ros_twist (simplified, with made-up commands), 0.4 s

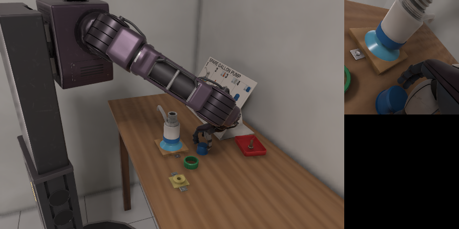R 437 -151 34, -1 0 -100, -6 100 0, 50, tips 13 8 105, 20 72 105, 5 71 105, -8 33 55, -18 33 49. Base. Camera -197 -795 637, 53 71 -47, 81 -58 3

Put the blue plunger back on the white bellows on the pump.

twist: {linear: {x: -0.001, y: 0.000, z: -0.012}, angular: {x: 0.00, y: 0.00, z: 0.00}}
gripper: {position: 0.053}
thumb: {thumb_x: 0.000, thumb_y: -0.005, thumb_z: 0.000}
index: {index_x: 0.000, index_y: 0.001, index_z: 0.000}
middle: {middle_x: 0.000, middle_y: 0.006, middle_z: 0.000}
ring: {ring_x: 0.000, ring_y: 0.000, ring_z: 0.000}
little: {little_x: 0.000, little_y: 0.000, little_z: 0.000}
cmd_vel: {linear: {x: 0.000, y: 0.000}, angular: {z: 0.000}}
